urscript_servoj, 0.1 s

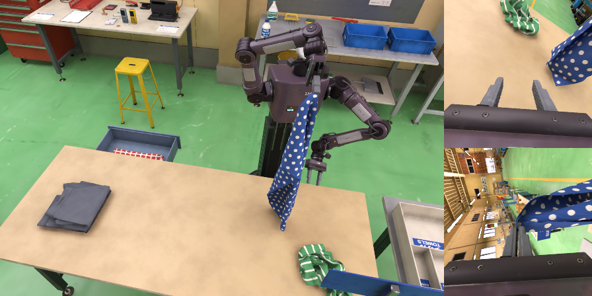R joints 165 19 -106 83 -84 -5 68, 537 -126 1616, 95 -21 -23, -23 5 -97, 2. L joints 68 35 -147 123 73 -55 -104, 398 75 906, 80 -28 -53, -9 -93 36, 50. Torso joints 796. Base. Camera 1354 -541 2217, -69 8 -72, 10 99 1
servoj([2.8769, 0.3363, -1.8571, 1.4495, -1.4665, -0.0826, 1.1799]) # right
rq_move(250) # right
servoj([1.1921, 0.6169, -2.5586, 2.1415, 1.2730, -0.9675, -1.8178]) # left
rq_move(138) # left
set_torso([0.796])
set_base([0.000, 0.000, 0.0000])

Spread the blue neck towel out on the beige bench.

servoj([2.8788, 0.2837, -1.8663, 1.3880, -1.4734, -0.0796, 1.1682]) # right
rq_move(245) # right
servoj([1.0964, 0.6085, -2.5333, 2.0936, 1.4159, -0.8527, -2.0648]) # left
set_base([0.000, 0.000, -0.0001])
